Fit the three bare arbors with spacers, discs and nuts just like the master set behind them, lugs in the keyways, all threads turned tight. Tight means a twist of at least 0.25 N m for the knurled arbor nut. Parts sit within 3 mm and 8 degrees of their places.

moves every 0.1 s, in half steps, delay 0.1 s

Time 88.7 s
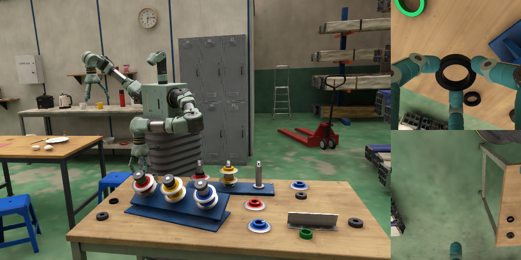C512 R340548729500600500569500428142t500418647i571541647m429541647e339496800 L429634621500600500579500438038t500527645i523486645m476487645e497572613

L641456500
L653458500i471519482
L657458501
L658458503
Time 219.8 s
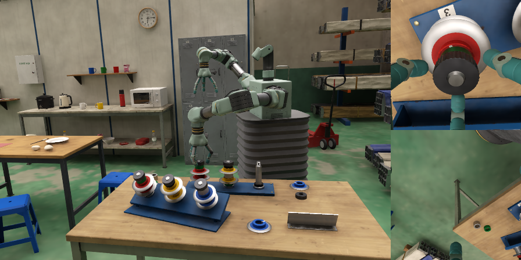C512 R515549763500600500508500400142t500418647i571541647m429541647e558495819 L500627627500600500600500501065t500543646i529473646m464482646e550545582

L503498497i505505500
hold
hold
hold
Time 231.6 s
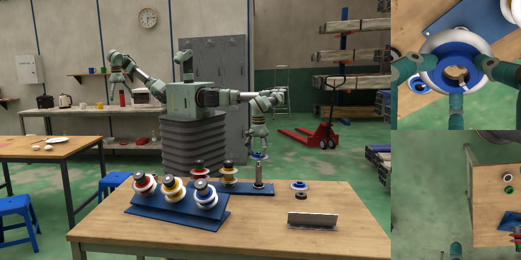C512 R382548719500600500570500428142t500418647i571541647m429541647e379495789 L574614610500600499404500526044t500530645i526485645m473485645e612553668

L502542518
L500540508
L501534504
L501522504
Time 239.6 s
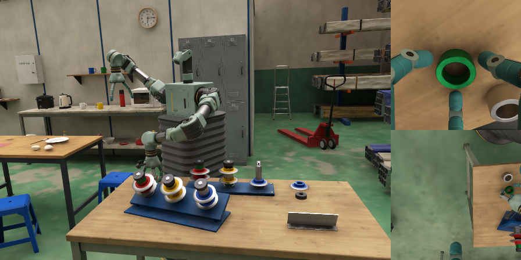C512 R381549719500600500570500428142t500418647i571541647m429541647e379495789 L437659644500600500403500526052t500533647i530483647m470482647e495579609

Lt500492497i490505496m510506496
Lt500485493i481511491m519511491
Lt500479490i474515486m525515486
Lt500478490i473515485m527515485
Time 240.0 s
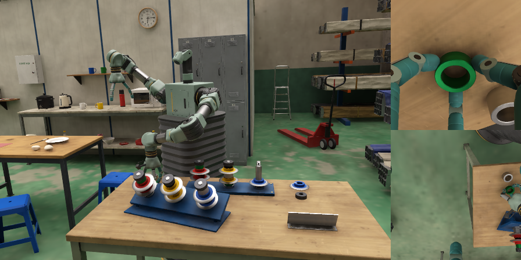C512 R381549719500600500570500428142t500418647i571541647m429541647e379495789 L437659644500600500403500526040t500527646i525486646m475486646e495579610

Lt500476489i470517482m530517483
L503486500t500476488i468518480m531518481
L503464500
L513436496i469517481
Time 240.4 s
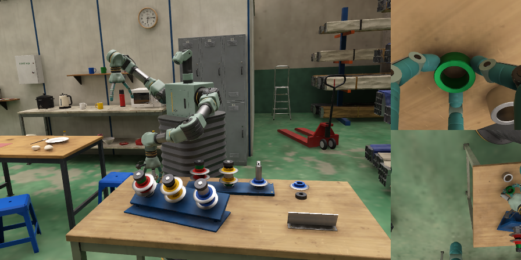C512 R381549719500600500570500428142t500418647i571541647m429541647e379495789 L437659644500600500403500526039t500526645i525486646m476486646e495579610

L532412489
L562400479
L594396468i468518481m532518481
L618396461
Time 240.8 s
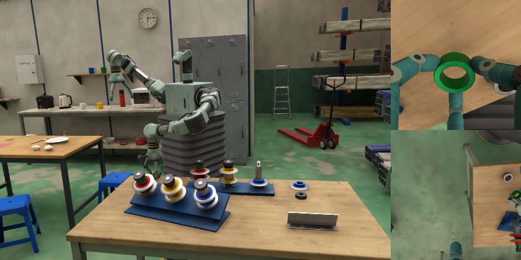C512 R381549719500600500570500428142t500418647i571541647m429541647e379495789 L442645641500600500403500526039t500526645i525486646m476486646e499571606

L634398456
L636400454
L638402452
L639408451
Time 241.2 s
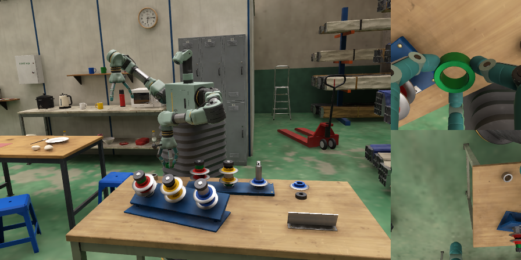C512 R381549719500600500570500428142t500418647i571541647m429541647e379496789 L464629634500600500403500526039t500526645i525486646m476486646e521559601

L643420449
L652440446
L657460446
L665478450
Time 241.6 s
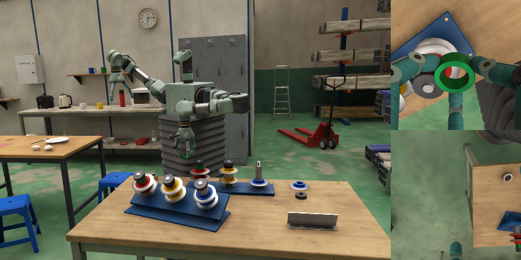C512 R381549719500600500570500428142t500418647i571541647m429541647e379496789 L488617625500600500403500526039t500526645i525486646m476486646e551551605

L668486459
L669492468
L671492478e650530636
L672492485e634532646
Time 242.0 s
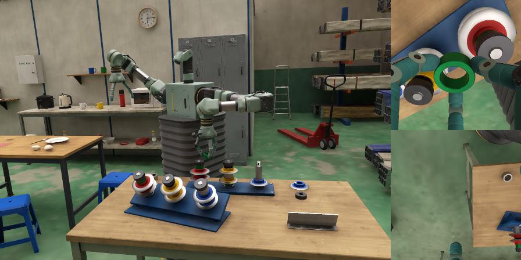C512 R382548718500600500570500428142t500418647i571541647m429541647e379496789 L515615617499600500403499526039t500526645i525486646m476486646e582553622

L672490491t500477489i467517480m532517480e613530651
L672492491
L672490491
L667494491
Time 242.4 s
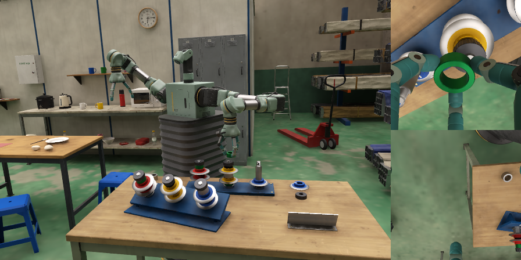C512 R382548718500600500570500428142t500418647i571541647m429541647e379495789 L544614615499600500403499526039t500526645i525486646m476486646e603558647

L655494491e545486612
L630504492
L597522494
L564538497
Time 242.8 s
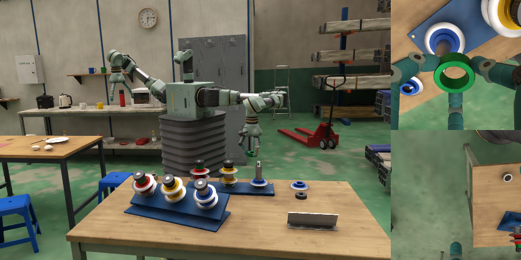C512 R382549719500600500570500428142t500418647i571541647m429541647e378495789 L568614613499600500403499526039t500526645i525486646m476486646e612556667

L534546499
L513544501e502520507
L503542503e500524503
L500532503
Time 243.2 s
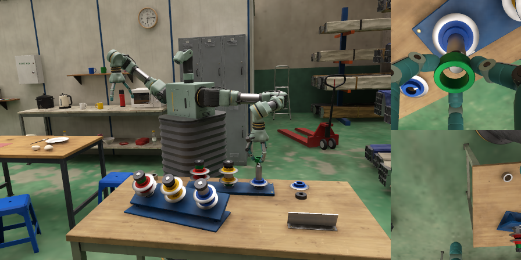C512 R381549718500600500570500428142t500418647i571541647m429541647e379495788 L574622613500600500403500526039t500526645i525486646m476486646e613558671

L500518503
L500506503
hold
hold
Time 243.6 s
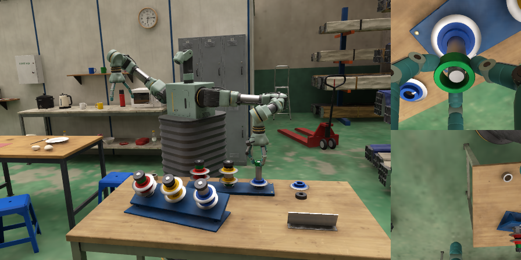C512 R382548718500600500570500428142t500418647i571541647m429541647e379495789 L574626613500600500403500526039t500526645i525486646m476486646e612560671

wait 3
L499496504
L497496506
hold
hold
Lt500477490m533516480
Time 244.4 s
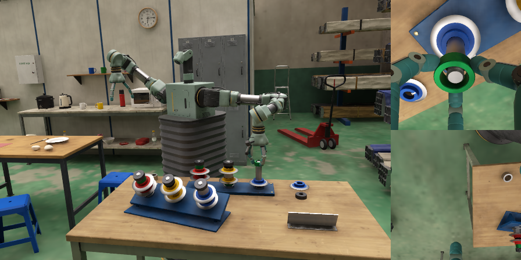C512 R382548718500600500570500428142t500418647i571541647m429541647e379495788 L574626613500600500403500526039t500526645i525486646m476486646e612560671

hold
hold
L500504503
L499512501t500478490i467516481m532517481
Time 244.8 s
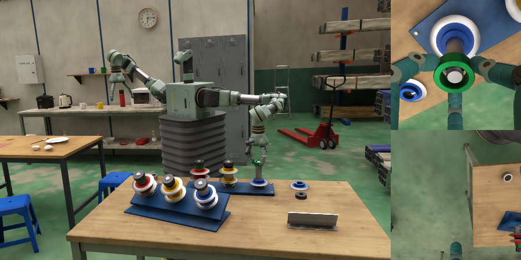C512 R382548718500600500570500428142t500418647i571541647m429541647e379495788 L574626613500600500403500526039t500526645i525486646m476485646e612560671

L499522501
L499532501t500479491i468515482m531516482
L500552503e496528496
L500570503
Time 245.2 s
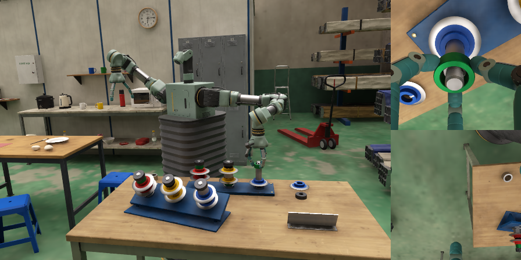C512 R381548718500600500570500428142t500418647i571541647m429541647e379495788 L574629613500600500403500526039t500526645i525486646m476485646e612561671

L500574503
L500564503t500484493i475511488m523512488
L500542503t500495498i491504497m509504497
L500520503t500501500i501500500m499500500
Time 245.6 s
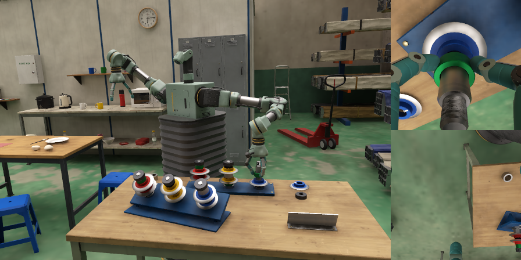C512 R382548718500600500570500428142t500418647i571541647m429541647e379495789 L574641613500600500403500526039t500526646i525486646m476485646e611566670

Lt500502500i502499500m499499500
Lt500503500i502499500m498498500
Lt500504500i503498500m497498500
Lt500511500i509495500m490495500
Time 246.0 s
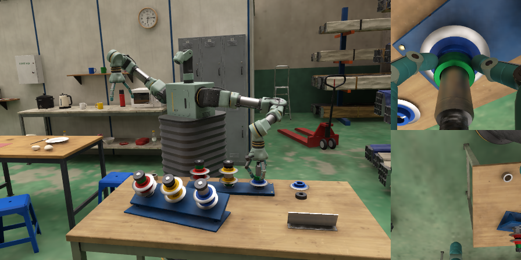C512 R381548718500600500570500428142t500418647i571541647m429541647e379495789 L574644613500600500403500526045t500529646i527485646m474484646e611567670

Lm492496500
Lt500508500i506496500
hold
L500484503500496500500
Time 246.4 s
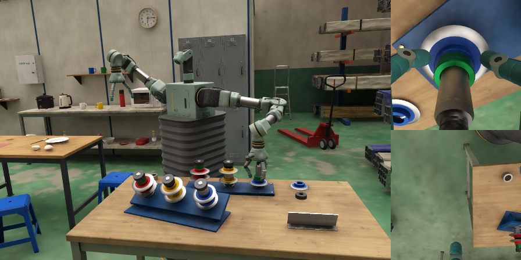C512 R381548718500600500570500428142t500418647i571541647m429541647e379495789 L574644613500600500403500526064t500539646i535480646m466480646e611567670

L500458503500490500500e503492506
L500424503500478500500e504482507
L500388503500462500500m499500501e506472508
L503374503500452500500e506464506
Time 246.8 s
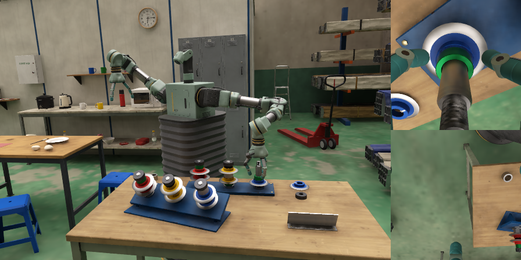C512 R382548718500600500570500428142t500418647i571541647m429541647e379495788 L574639613500600500402500521065t500541646i536479646m465479646e612566670

L507376504500446500500e507466510
L524404507500444500500e506472514
L550438509500442500500e508486530
L584476511500442500500t500500501e508502544
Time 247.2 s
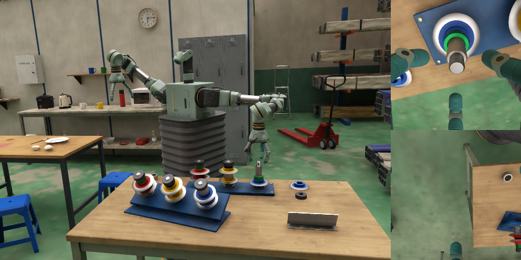C512 R381549718500600500570500428142t500418647i571541647m429541647e379496788 L575620613500600500400500492066t500541646i536479646m464479647e613561672

L615510513500442500500
L633544517500442500500
L638574519500442500500e501542554
L635594519500444500500e497554541
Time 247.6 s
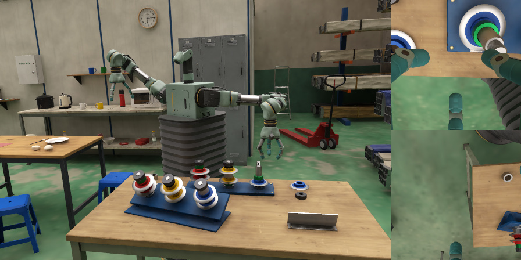C512 R381549718500600500570500428142t500418647i571541647m429541647e379496789 L591619614499600500408500460066t500541647i536479646m464479647e614562681

L632606519500444497500e491568530
L625608517500444497500e489564517
L616606518500446497500e489552506
L596596515499454499500e490542496
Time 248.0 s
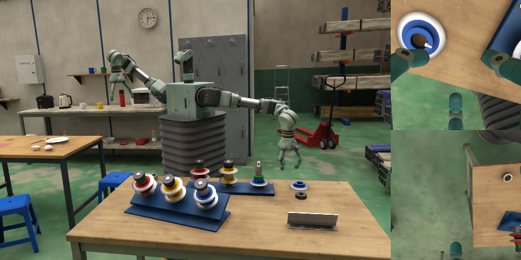C512 R382548718500600500570500428142t500418647i571541647m429541647e379496788 L613636617499600500426500433066t500541647i536479646m464479647e613572687

L570582511499470499500e489540492
L541558509499484499500
L520532505
hold
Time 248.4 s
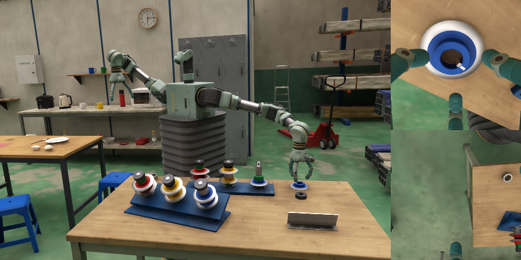C512 R382548718500600500570500428142t500418647i571541647m429541647e379496788 L626651618499600500442500419066t500541647i536479646m464479647e611579686

hold
hold
hold
L499508501
L500518500
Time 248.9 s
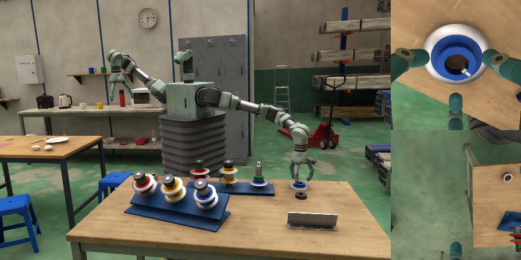C512 R381549718500600500570500428142t500418647i571541647m429541647e379495788 L627653619500600500442500418066t500541647i536479646m464479647e611580686

L500526500
L500526500t500495500i497502501m504503500
L500520503t500487500i490506501m511506500
L500514503i490506500m511506499
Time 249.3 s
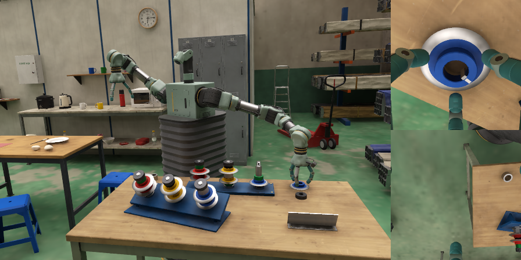C512 R381548718500600500570500428142t500418647i571541647m429541647e379495788 L627656618500600500442500418065t500540647i535479646m465479647e610582685

Lt500494500i494504500m505503500
Li495503499
Lt500489496i488507495m513508495
Lt500479492i477513490m524514489
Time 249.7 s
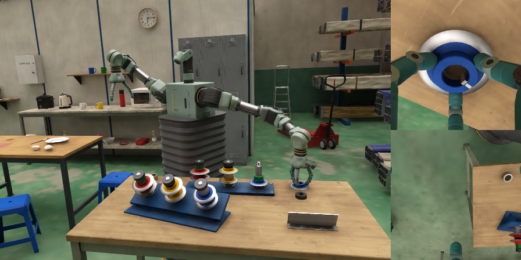C512 R381549719500600500570500428142t500418647i571541647m429541647e379495788 L627658618500600500442500418047t500531647i527484647m472483647e610583684

Lt500476489i473515486m528517485
Lt500478491i475514488m526516487
L500486503500502500500t500479491i477514488m525515488
L497466503500506500500t500480492i477514489
L480436500500522500500m524515488e514458508
L456406497500548500500i477513489e519438512
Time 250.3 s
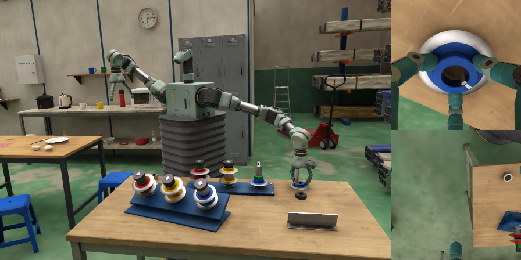C512 R382548718500600500570500428142t500418647i571541647m429541647e379495788 L627657618500600500442500419044t500529646i526485646m473484646e610582685

L426382496500570500500e520426511
L401372493500584500500e518416504
L385370492500590500500
L380374490500594500500
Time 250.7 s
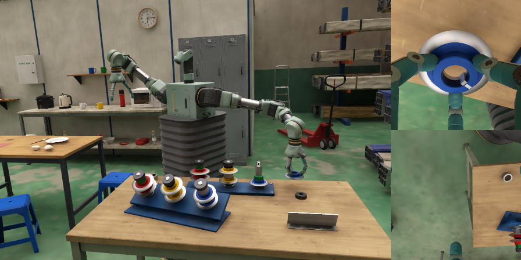C512 R382548718500600500570500428142t500418647i571541647m429541647e379496789 L618641617500600500418500442044t500529646i526485646m473484646e613571687

L377380490501594501500
L371386490501594501500e502422460
L370404491501592501500e495438451
L370430491501592501500e492458442
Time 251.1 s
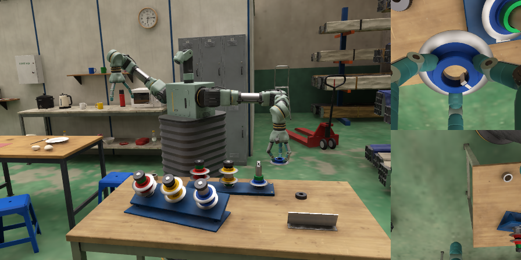C512 R382549718500600500570500428142t500418647i571541647m429541647e379495788 L597621615501600500400501492044t500529646i526485646m473484646e615556683

L387466494501582501500
L412502496500566503500
L443526498499544501500t500481492i478513490m523515489
L469538501
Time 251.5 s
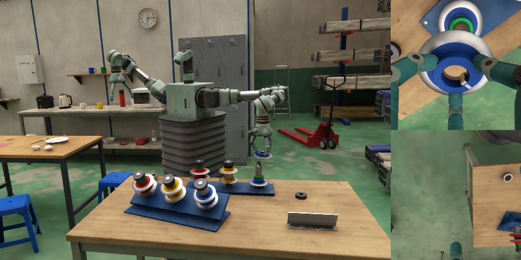C512 R381549718500600500570500428142t500418647i571541647m429541647e379496788 L578614613500600500408500539044t500529646i526485646m473484646e613550674

L487540502
Re499498499 L497540503e498522493
L500530503
L497516503
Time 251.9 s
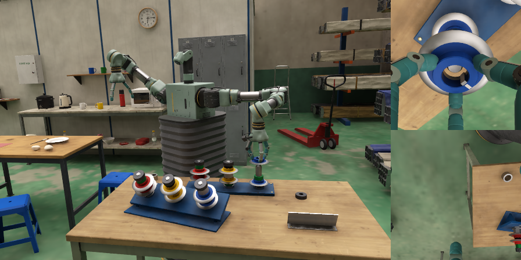C512 R382548718500600500570500428142t500418647i571541647m429541647e379496789 L574622613500600500412500548044t500529646i526485646m473484646e613553671

hold
hold
L500494503
hold
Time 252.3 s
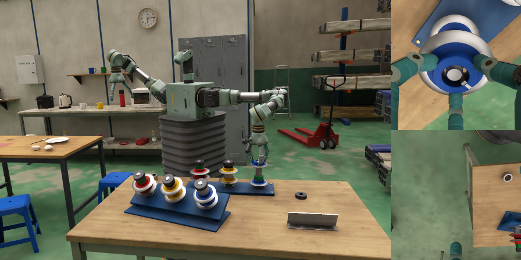C512 R381549718500600500570500428142t500418647i571541647m429541647e379496789 L574625613500600500412500548044t500529646i526485646m473484646e613554671

hold
L501500501500498500500
L501508501
L500514500500498500500
L500520503
L501534504t500480492i478513489m523516489
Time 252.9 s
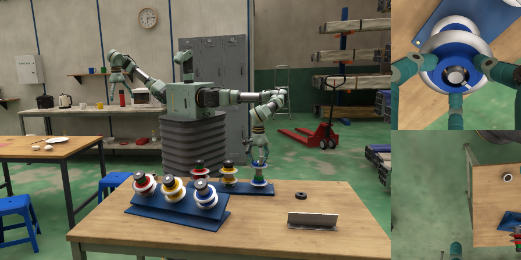C512 R382548718500600500570500428142t500418647i571541647m429541647e379496789 L574626613500600500412500548044t500529646i526485646m473484646e613555670

L501546504e499522496
L501548504e497528494
L501546504t500485495i483510493m517512493
L501530504t500495498i494503498m506504498
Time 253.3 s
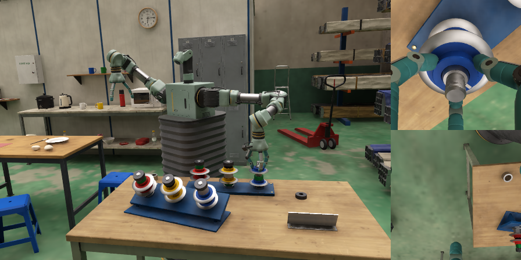C512 R381549718500600500570500428142t500418647i571541647m429541647e379496789 L574634613500600500412500547044t500529646i526485646m473484646e612558669

L501516504t500501500i500499500m499500500
Lt500502500i502499500m498499500
Lt500503500i502498500m497498500
Lt500503500i503498500m497498500
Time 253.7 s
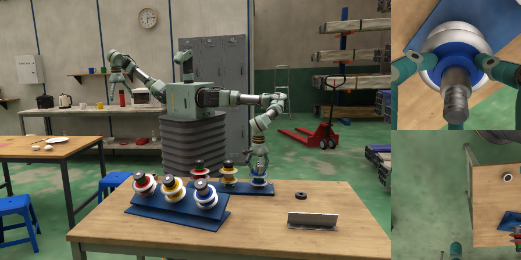C512 R382548718500600500570500428142t500418647i571541647m429541647e379496789 L574638613500600500412500547048t500532647i528484647m472484647e612560669

Lt500510500i508495500m492496500
Lt500508500i509494500m492496500
Lt500507500i509494500m492496500
Lt500502500m494497500
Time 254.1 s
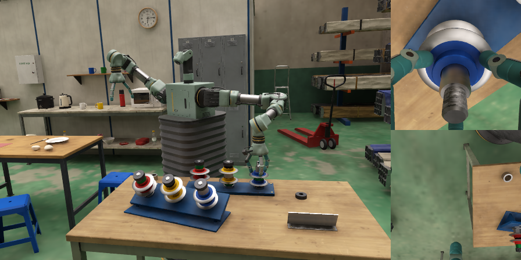C512 R381548718500600500570500428142t500418647i571541647m429541647e379496788 L574638613500600500412500547062t500539647i534481646m466481646e612560669

L499484501i504497500m496497500
L499458501
L499424501i499501500m502501500
L500396503i497502500m503502500e504460510
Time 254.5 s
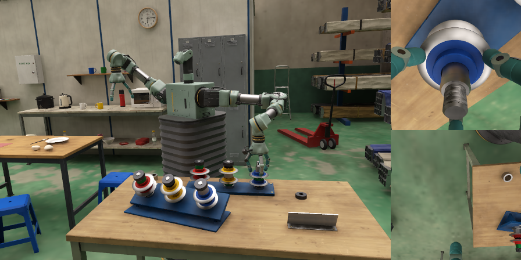C512 R382549718500600500570500428142t500418647i571541647m429541647e379496788 L574636613500600500412500547072t500541647i539477646m461477646e612559669

L490388504i496503500m504502500e503462506
L473402508
L444432510
L410462513
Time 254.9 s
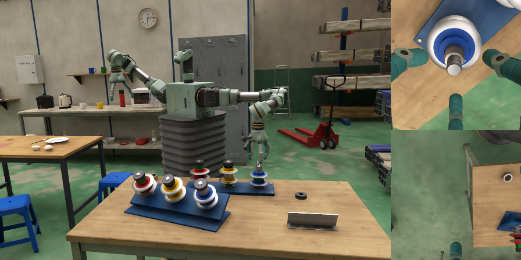C512 R382548719500600500570500428142t500418647i571541647m429541647e378495788 L573619613500600500412500547067t500541647i536479646m464479646e613553670

L374484515e474510417
L350496517e458518390
L336502514e442520370
L331502515e422514353
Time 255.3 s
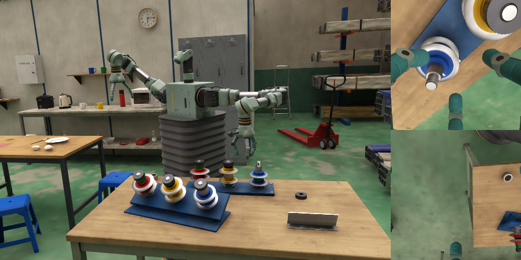C512 R381549718500600500570500428142t500418647i571541647m429541647e379495788 L555615615500600500412500547067t500541647i536479646m464479646e609553659

L328502515e402504345
L329502516
L329502522
L331500529
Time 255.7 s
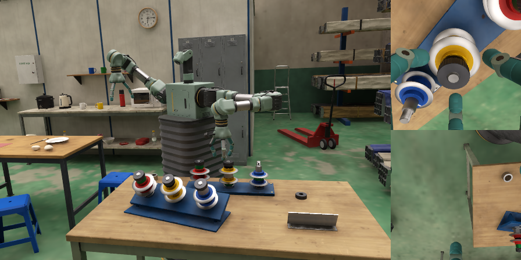C512 R381548718500600500570500428142t500418647i571541647m429541647e379495789 L526616616501600500412500547066t500541647i536479646m464479646e594554634

L332502541
L336502555e320494387
L342510570e309498407
L349520582
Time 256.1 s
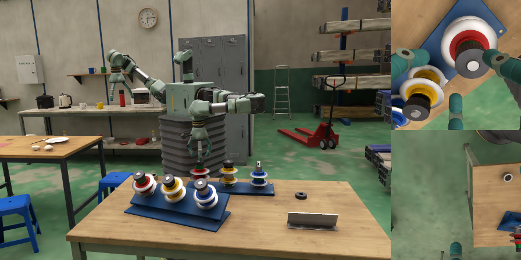C512 R381549718500600500570500428142t500418647i571541647m429541647e379495789 L498617622501600500412501547066t500541647i536479646m464479646e567553612

L360536590
L369552596
L373564597
L377572599
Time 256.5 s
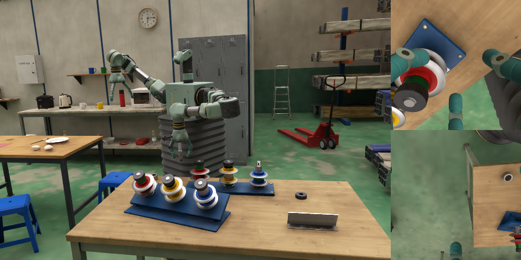C512 R381549719500600500570500428142t500418647i571541647m429541647e379495789 L474622635501600500412501547066t500541647i536480646m464479646e535556602

L379574597
L379574597
L380572593
L386572584
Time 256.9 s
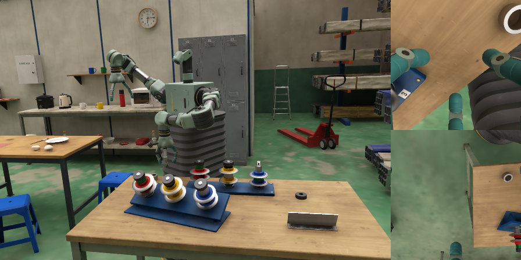C512 R381549719500600500570500428142t500418647i571541647m429541647e379495789 L453635651501600500412501547066t500541647i536480646m464479646e504567604

L405568570
L432564551
L460548530
L482528513
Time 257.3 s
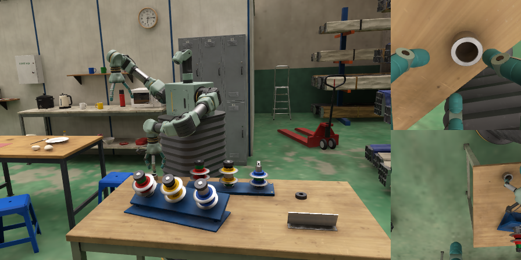C512 R381549719500600500570500428142t500418647i571541647m429541647e379495789 L436647663501600500412501547066t500541647i536480646m464479646e484577613

hold
hold
hold
hold
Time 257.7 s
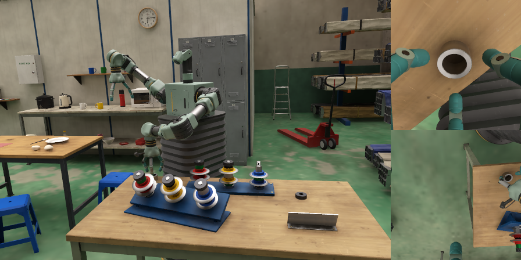C512 R381549719500600500570500428142t500418647i571541647m429541647e379495789 L434650665500600500412500547066t500541647i536480646m464479646e482580616

hold
hold
L504498499
L506498497
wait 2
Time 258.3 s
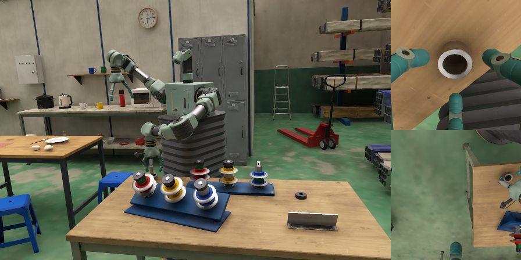C512 R381549719500600500570500428142t500418647i571541647m429541647e379495789 L434650665500600500412500547066t500541647i536480646m464479646e482580615

hold
hold
L504510501
L504522501
L504530501
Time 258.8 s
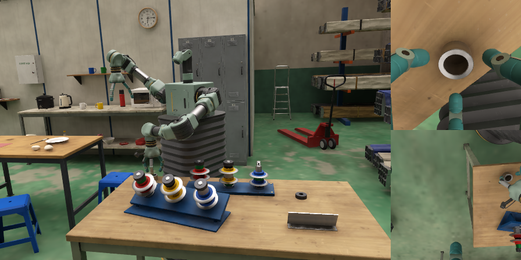C512 R381549719500600500570500428142t500418647i571541647m429541647e379495789 L434651665500600500412500547066t500541647i536480646m464479646e482580615

L503532500t500495500i497502500m503502500
L503524500t500488500i490506500m510506500
L503516500t500488500i490506500m510506500
Lt500489500i490506500m510506500
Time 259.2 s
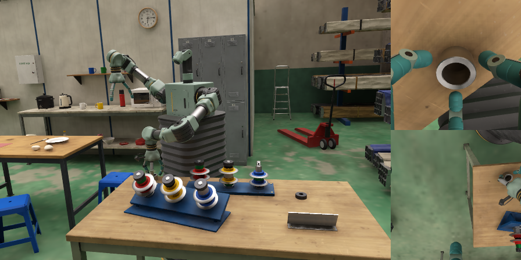C512 R381549719500600500570500428142t500418647i571541647m429541647e379495789 L434656665500600500412500547054t500534647i531482646m469482647e483583616

Li496502500m504503500
Lt500499499m504503500
Lt500491497i489506496m510506496
Lt500484493i481511491m518511491
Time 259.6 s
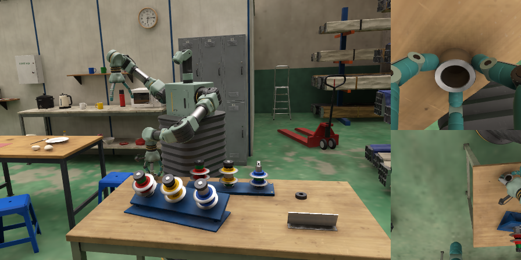C512 R381549719500600500570500428142t500418647i571541647m429541647e379495789 L434657665500600500412500547042t500529647i526485647m475485647e483584616

Lt500482493i479513490m520511490
L503486500t500481492i477514488m523513488
L506466497t500481492i476514488
L520442488i477514488
